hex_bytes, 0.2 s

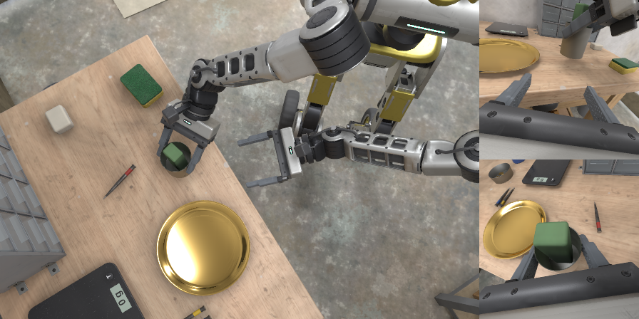R -133 917 207, -38 64 -66, -86 1 50, 66. L 25 977 210, -96 20 -20, -19 3 98, 92. Camera 1016, 1 98 22, 100 -1 0

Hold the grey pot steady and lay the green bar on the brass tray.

7F375F7E29BC7F968472F7D87F685084282D7A129E
